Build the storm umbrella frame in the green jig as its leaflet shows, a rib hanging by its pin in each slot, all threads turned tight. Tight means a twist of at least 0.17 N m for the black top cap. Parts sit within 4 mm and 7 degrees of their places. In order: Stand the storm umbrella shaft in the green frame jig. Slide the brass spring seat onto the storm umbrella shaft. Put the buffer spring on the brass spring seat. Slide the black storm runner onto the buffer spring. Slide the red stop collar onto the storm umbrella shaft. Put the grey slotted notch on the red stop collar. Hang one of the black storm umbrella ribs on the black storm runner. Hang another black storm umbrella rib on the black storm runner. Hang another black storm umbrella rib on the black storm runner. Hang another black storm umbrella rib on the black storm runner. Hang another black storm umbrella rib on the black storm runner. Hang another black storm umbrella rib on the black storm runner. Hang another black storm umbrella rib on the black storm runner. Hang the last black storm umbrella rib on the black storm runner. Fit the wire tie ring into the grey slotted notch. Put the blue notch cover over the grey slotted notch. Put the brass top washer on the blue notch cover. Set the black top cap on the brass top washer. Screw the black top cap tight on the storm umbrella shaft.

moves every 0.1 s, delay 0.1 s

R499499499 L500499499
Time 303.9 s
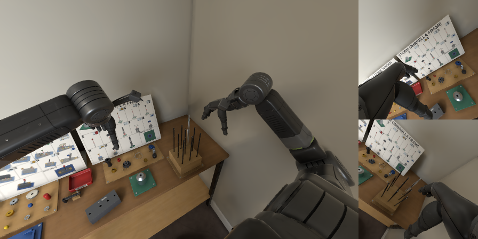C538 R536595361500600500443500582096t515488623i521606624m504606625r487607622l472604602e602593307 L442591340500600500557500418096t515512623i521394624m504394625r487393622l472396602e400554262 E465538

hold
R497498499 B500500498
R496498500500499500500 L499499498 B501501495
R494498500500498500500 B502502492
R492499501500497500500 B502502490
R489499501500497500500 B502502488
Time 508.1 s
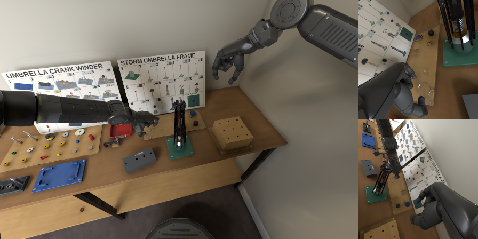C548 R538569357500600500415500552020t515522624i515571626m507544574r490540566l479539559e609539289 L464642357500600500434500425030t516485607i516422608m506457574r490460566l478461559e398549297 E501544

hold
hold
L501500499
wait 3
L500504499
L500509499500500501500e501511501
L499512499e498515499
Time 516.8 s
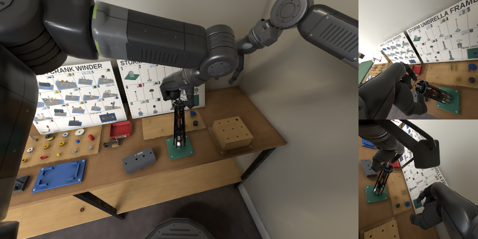C548 R538569357500600500415500552020t515522624i515571626m507544574r490540566l479539559e608539289 L500580338499600501578501438022t516479606i517428608m506456567r490459559l478459554e445516303 E501544

L499504499
L499504499
L499504499
L499504499
Lt500498500i500502500
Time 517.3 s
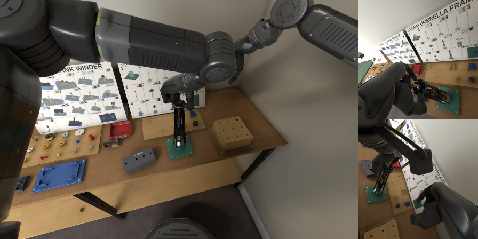C548 R538569357500600500415500552020t515522624i515571626m507544574r490540566l479539559e608539289 L500583338499600501578501438022t516479606i517428608m506456567r490459559l478459554e446518304 E501544

Lt500499500i500501500
Lt500501500i500499500
Lt500502500i500498500
Lt499503500i500497500
Lt499505501i499495500m500500503r500500502l500500502
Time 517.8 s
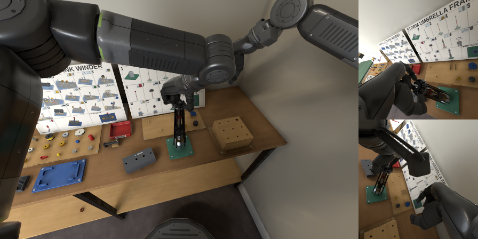C548 R538569357500600500415500552020t515522624i515571626m507544574r490540566l479539559e608539289 L500583338499600501578501438024t516481607i517426608m506456567r490459559l478459554e446518304 E501544

Lm500500505r500501504
Lt500502500m500500506r500501505
Lr500501503l500500502
Lr500500502
Lm500500501r500500502l500500502
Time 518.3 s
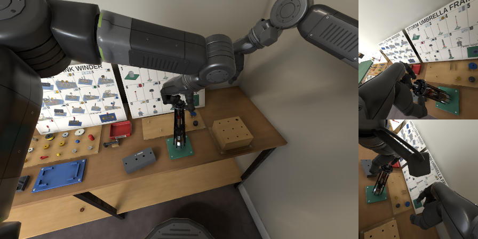C548 R538569357500600500415500552020t515522624i515571626m507544574r490540566l479539559e608539289 L500583338499600501578501438030t516484607i516422608m506457573r490460565l478459557e446518304 E501544

Lm500500501
hold
Ll501502502
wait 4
L498499498
hold
hold
hold
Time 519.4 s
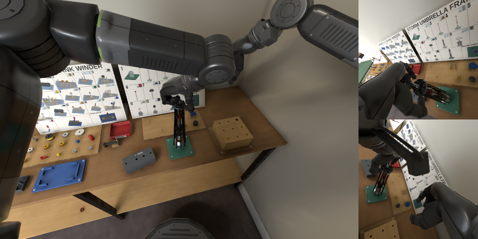C548 R538569357500600500415500552020t515522624i515571626m507544574r490540566l479539559e608539289 L500583337499600501578501438030t516484607i516422608m506457574r490460566l479461560e445518304 E501544

Rt500495500i500504500 L499495499
Rt500493500i500507500 L499490499
L499484499
R499500499t500496500 L498479500500501500500t500498500i500502500
R498504501500501500500 L496479501500504500500t501495499i501504500
R496510505500502501500 L494483502500508499500i501505500
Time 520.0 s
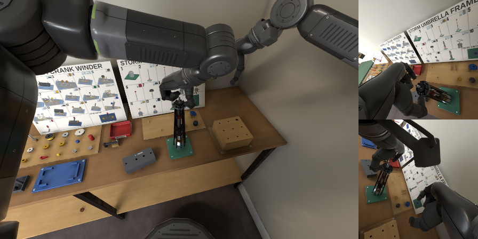C548 R538570357500600500415500552030t515515624i515578626m507544574r490540566l479539559e608539289 L500577338499600501578501437029t516484607i516423608m506457574r490460566l479461560e444515302 E501544

R493520510499504502500 L491492503500513499500t501495500i501505500e483493496
R490530515499506502500 L489498505500516500500t500499500i500502499r500500499
R488539520499508503500 L487503506500519500500i500502500r499500500
R488545522499509503500 L487507506500520500500t500502500i500501500
R488547524499509503500e487521511 L487507505500520500500t500499499i500503499m500500498r500500498l500500498
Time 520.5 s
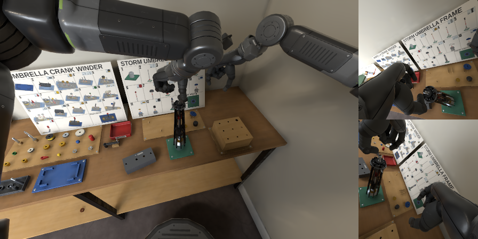C548 R534584365496600498420498560031t515515624i515578626m507544574r490540566l479539559e605547294 L495575341499600500559501419022t516479606i517428607m506457574r490460566l479461560e433514301 E501544

R487548523499509503500e484520512 L487507505500520500500t500499500i500501500m500500501r501500500l500499500
R487548523500510504500e483522512 L487506505500520500500t500498500i500502500m500500499r500500499l500500499
R487548523500510504500e480525513 L487507505500520499500i500499501m500500501r500500501l500500501
R487548524499510504500e476526513 L487507506500520499500
R487547524499509503500 L487507506500520500500
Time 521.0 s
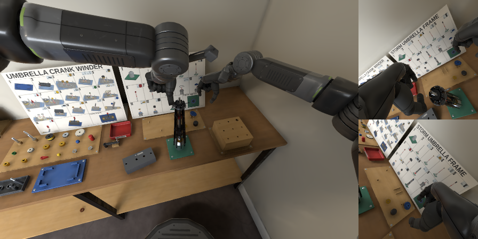C548 R528608377489599497431495572031t515515624i515578626m507544574r490540566l479539559e595558300 L489579343500600500528500404020t516478606i517430608m506457574r490460565l478461559e419518299 E501544

R487548523500509503500 L488507506501520500500i500499500
R488546521500509503500 L488507505500520500500
R489541518500508503500 L488507505500520499500
R491533514500506502500 L487506506500520499500e475511491
R494523509500504502500 L488507506500520500500
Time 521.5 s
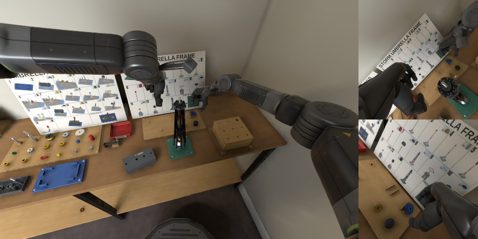C548 R522631388484599497443493582031t515515624i515578626m507544574r490540566l479539559e581571304 L484583347500600501493501400020t516478606i517429608m506457574r490460566l478461559e406524296 E501544

R497514504 L488506506500520500500
R499506501501501500500 L489507505500520500500
L488506506500520499500
L488507506500520500500
L488507506500520500500
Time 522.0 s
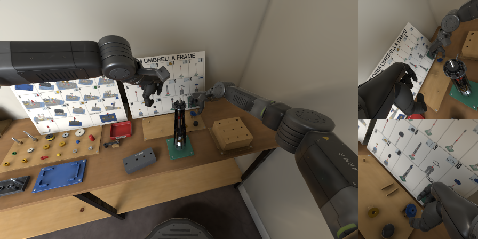C548 R521637390483598497445492583031t515515624i515578626m507544574r490540566l479539559e578574304 L478587350500600500459500409020t516478606i517429608m506457574r490460566l478461559e396531292 E501544

L489507506500520500500
L489507506500520500500
L488507506500520500500
L488507505500520500500e494511498
L490505505501518499500
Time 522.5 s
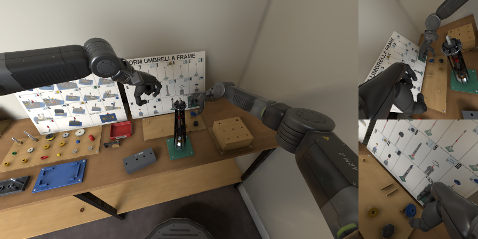C548 R521637390483598498445492583031t515515624i515578626m507544574r490540566l479539559e578574304 L472591354500600500431500428020t516478606i517429608m506457574r490460566l478461559e392538290 E501544

L492504504501516500500
L494504503500512500500
L496502502500508500500
hold
L500499499
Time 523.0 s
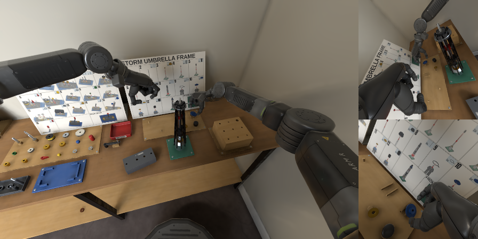C548 R521637390483598498445492583031t515515624i515578626m507544574r490540566l479539559e578574304 L468594356501600500417501445020t516478606i517429608m506457574r490460566l478461559e391542290 E501544

hold
hold
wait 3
R501498499 L502498499
hold
hold
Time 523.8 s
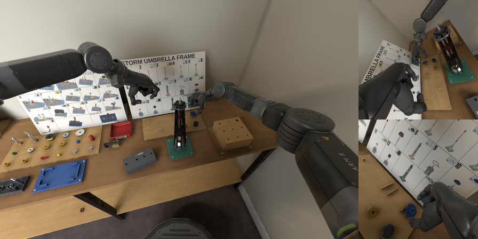C548 R521637390483598498445492583031t515515624i515578626m507544574r490540566l479539559e578574304 L469594356501600500417501445020t516478606i517429608m506457574r490460566l478461559e391542290 E501544

R501499499
hold
hold
R500502498501500501500
R500506498
R500511498502500502500
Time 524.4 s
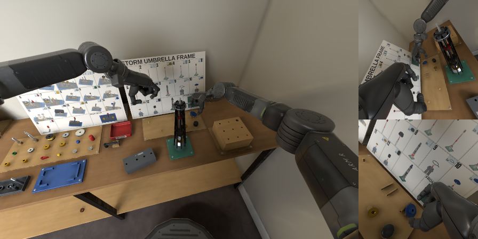C548 R521639390482598498445492583031t515515624i515578626m507544574r490540566l479539559e578575304 L469594356501600500417501445020t516478606i517429608m506457574r490460566l478461559e391542290 E501544

R498512498
R499512498
R499507499
hold
R500500498
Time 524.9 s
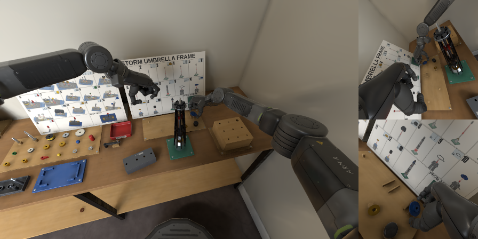C548 R521643390481598500445490583031t515515624i515578626m507544574r490540566l479539559e577579303 L469594356501600500417501445020t516478606i517429608m506457574r490460566l478461559e391542290 E501544

hold
Rt501506500i500495500
hold
Ri500495500
Rt500504500i500494500
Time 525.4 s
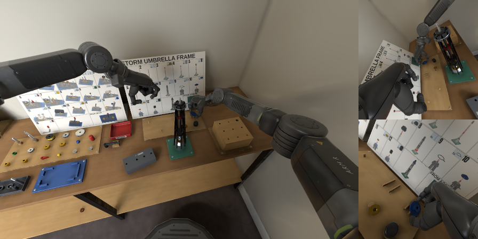C548 R520644390481598499445490583024t515520624i515574626m507544574r490540566l479539559e577579303 L469594356501600500417501445020t516478606i517429608m506457574r490460566l478461559e391542290 E501544

Rt500504500i500494500
Ri500494500
Rt500504500i500499500
Ri500495499
Rt500507499i501491498m500500497r500500497l500500498
Rt500506499
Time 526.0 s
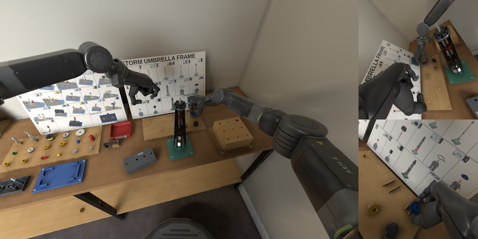C548 R520643390481598500445489583019t515523625i515570626m507544574r490540565l479539559e577579303 L469594356501600500417501445020t516478606i517429608m506457574r490460566l478461559e391542290 E501544

Rt500507498i501490498m500500497l500500497
Rm500500497r500500497
Rt500505499i500493499m500500497l501500498
Rt501506499i501492498m500500497r500500497l500501498
Rt501507499m500500497r499501498l500501498
